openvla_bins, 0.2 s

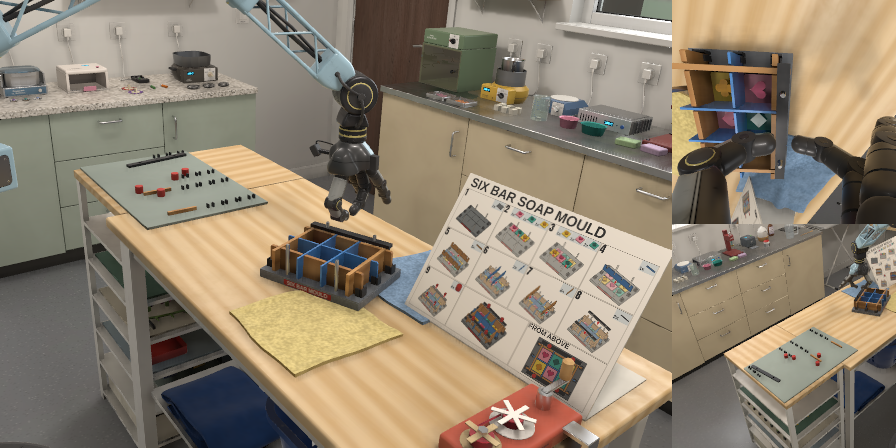R 28 -19 1440, -4 92 40, 54 -31 78, 18, tips 0 -22 158, 30 119 162, 0 19 160, -30 121 160. Camera 681, 5 -91 -40

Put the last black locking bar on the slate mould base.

104 108 148 127 136 131 29 128 128 128 128 131 126 128 128 128 128 129 127
